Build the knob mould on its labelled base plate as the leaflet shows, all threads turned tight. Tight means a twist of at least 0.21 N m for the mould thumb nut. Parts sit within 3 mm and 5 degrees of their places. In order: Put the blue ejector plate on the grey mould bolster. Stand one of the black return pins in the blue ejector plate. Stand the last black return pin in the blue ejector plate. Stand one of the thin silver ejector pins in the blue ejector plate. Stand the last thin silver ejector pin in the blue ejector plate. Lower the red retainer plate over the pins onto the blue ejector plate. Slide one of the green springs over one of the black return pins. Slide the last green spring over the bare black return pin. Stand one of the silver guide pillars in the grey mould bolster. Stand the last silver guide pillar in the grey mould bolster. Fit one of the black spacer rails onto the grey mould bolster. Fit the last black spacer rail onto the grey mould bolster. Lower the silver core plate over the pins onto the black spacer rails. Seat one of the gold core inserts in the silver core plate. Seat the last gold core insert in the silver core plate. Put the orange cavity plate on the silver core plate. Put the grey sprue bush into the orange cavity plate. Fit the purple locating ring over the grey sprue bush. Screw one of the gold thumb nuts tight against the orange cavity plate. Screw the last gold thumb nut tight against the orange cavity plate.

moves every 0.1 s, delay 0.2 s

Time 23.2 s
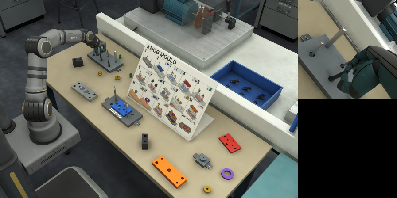C546 R429770601500600500559500581000t515529590i516546592m505536558e381696513

R504471447
R500473442501500500500
R498476440
R495479439
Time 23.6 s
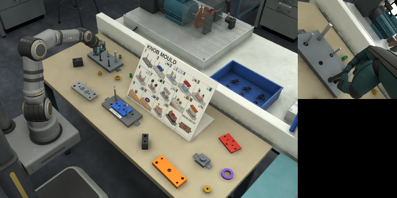C546 R430760583501600502559498581000t515529590i516546592m505535558e380687496

R494481439500500500500
R493483438
R494485438500500500500
R498487437500500500500
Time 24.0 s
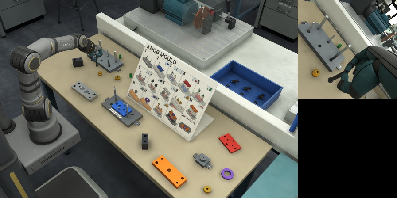C546 R428753561501600504558496581000t515529590i516546592m505535558e382684469

R504489437
R512491439500500500500
R522495442
R534500448500500500500
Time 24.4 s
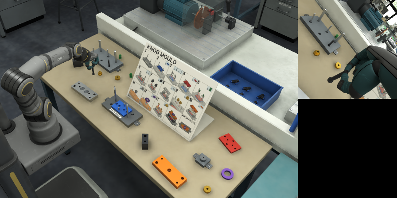C546 R428749541502600505558495581000t515529590i516546592m505535558e380688450

R543506455e507516478
R551511466500500500500e516509490
R552518474e522504498
R548527478500500499500e523502501
